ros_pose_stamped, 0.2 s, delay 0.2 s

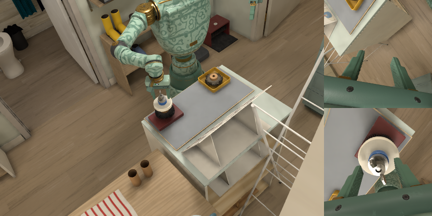R 519 -446 1083, 2 0 -100, -61 -79 -1, 62. L 396 237 1145, 33 -38 -87, -56 66 -50, 52. Base. Camera 1413 -801 2113, -61 23 -76, 52 84 -15
right_pose: {position: {x: 0.5190, y: -0.4457, z: 1.0829}, orientation: {x: -0.947, y: 0.321, z: -0.008, w: 0.002}}
right_gripper: {position: 0.0616}
left_pose: {position: {x: 0.3964, y: 0.2371, z: 1.1446}, orientation: {x: -0.332, y: 0.907, z: -0.243, w: 0.091}}
left_gripper: {position: 0.0519}
base: {forward: 0.0000, left: 0.0000, turn_left: 0.000}

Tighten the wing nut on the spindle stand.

right_pose: {position: {x: 0.5231, y: -0.4346, z: 1.0916}, orientation: {x: -0.948, y: 0.319, z: -0.007, w: 0.001}}
left_pose: {position: {x: 0.3963, y: 0.2373, z: 1.1448}, orientation: {x: -0.332, y: 0.907, z: -0.243, w: 0.091}}
base: {forward: 0.0000, left: 0.0001, turn_left: 0.000}
